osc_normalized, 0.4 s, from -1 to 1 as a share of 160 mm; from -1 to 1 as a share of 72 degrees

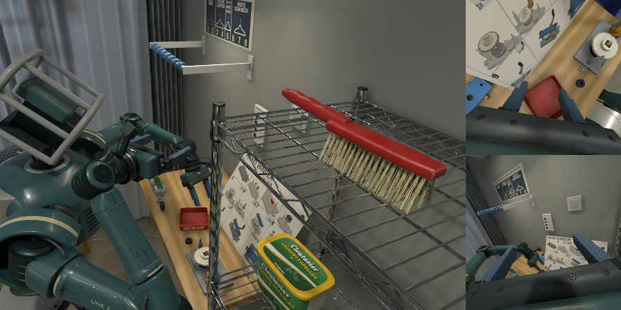R 325 -84 500, 63 77 -7, 77 -63 0, 110. L 454 227 109, 28 -34 -90, -77 -64 0, 59. Base. Camera 332 -787 850, 19 86 -47, 98 -19 5

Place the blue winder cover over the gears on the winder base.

[0.000, 0.000, 0.000, 0.000, 0.000, 0.000, -1.00, 0.181, 0.546, -0.079, 0.007, 0.000, -0.168, -0.18, 0.000, 0.000, 0.000]
